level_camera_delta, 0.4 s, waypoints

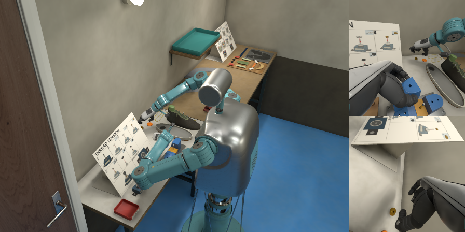R -170 1313 1734, -19 91 36, -89 0 -46, 29, tips 16 17 107, 16 77 107, 6 44 74. L -33 1253 1491, 42 70 57, 89 -19 -42, 43, tips 15 -18 124, 21 -74 125, 4 -77 126. Base. Camera 1405, 1 59 81, 100 -2 0

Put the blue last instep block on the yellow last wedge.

R476529523500526500501t500500500i500500500m500500500 L550527530504519502485t501474494i500517496m500510497
